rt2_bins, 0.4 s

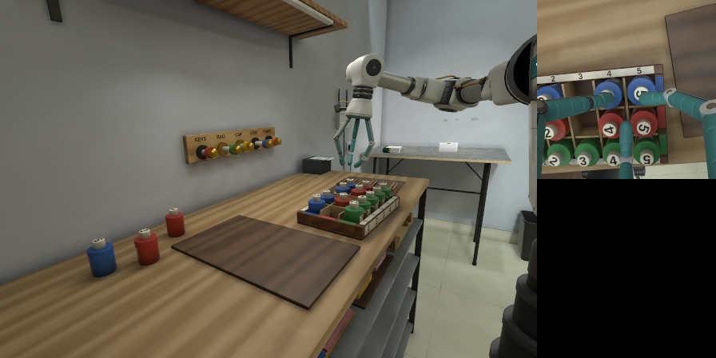R 478 -227 140, 13 9 -99, -61 -78 -15, 34, tips 0 -23 199, 20 12 199, -20 11 199. Base. Camera 132 604 303, 63 -75 -23, -77 -63 -5

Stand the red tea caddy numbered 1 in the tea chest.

0 128 128 128 128 128 128 207 128 128 128 128 128 128 128 128 128 92 110 162
